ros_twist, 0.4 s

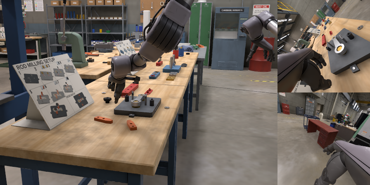R 419 -300 241, 34 -7 -94, -1 -100 7, 96, tips 15 -12 123, 26 105 124, 5 106 125, -16 106 122, -40 102 103. L 384 479 92, 22 17 -96, -94 30 -16, 43, tips 15 -18 125, 23 -75 126, 5 -76 125, -11 -40 66, -27 -38 59. Base. Camera -838 726 440, 93 -27 -25, -28 -96 0

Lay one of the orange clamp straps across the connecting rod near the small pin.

right_twist: {linear: {x: 0.000, y: 0.000, z: 0.000}, angular: {x: 0.00, y: 0.00, z: 0.00}}
right_gripper: {position: 0.096}
right_thumb: {thumb_x: 0.000, thumb_y: 0.000, thumb_z: 0.000}
right_index: {index_x: 0.000, index_y: 0.000, index_z: 0.000}
right_middle: {middle_x: 0.000, middle_y: 0.000, middle_z: 0.000}
right_ring: {ring_x: 0.000, ring_y: 0.000, ring_z: 0.000}
right_little: {little_x: 0.000, little_y: 0.000, little_z: 0.000}
left_twist: {linear: {x: -0.077, y: 0.109, z: -0.057}, angular: {x: 0.23, y: 0.23, z: -0.90}}
left_gripper: {position: 0.043}
left_thumb: {thumb_x: 0.000, thumb_y: 0.000, thumb_z: 0.000}
left_index: {index_x: 0.000, index_y: 0.000, index_z: 0.000}
left_middle: {middle_x: 0.000, middle_y: 0.000, middle_z: 0.000}
left_ring: {ring_x: 0.000, ring_y: 0.000, ring_z: 0.000}
left_little: {little_x: 0.000, little_y: 0.000, little_z: 0.000}
cmd_vel: {linear: {x: 0.000, y: 0.000}, angular: {z: 0.000}}
